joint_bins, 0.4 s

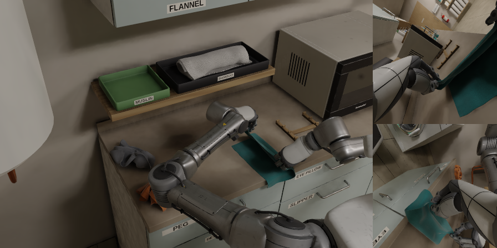R joints 65 49 -69 132 50 -59 -18, 563 -17 63, 61 -2 -79, -23 95 -21, 0, tips 20 56 130, 28 62 137, 7 54 134, -11 52 132. L joints 63 45 -57 94 76 -39 -22, 764 54 77, 40 -18 -90, -23 93 -29, 0, tips 20 -55 131, 28 -61 136, 6 -55 137, -11 -51 131. Torso joints 660. Base. Camera -330 543 996, 78 -18 -61, -23 -97 -1

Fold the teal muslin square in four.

132 114 117 124 116 111 133 0 128 128 128 128 128 128 128 128 128 128 128 128 114 134 131 130 138 146 112 0 128 128 128 128 128 128 128 128 128 128 128 128 130 128 128 128
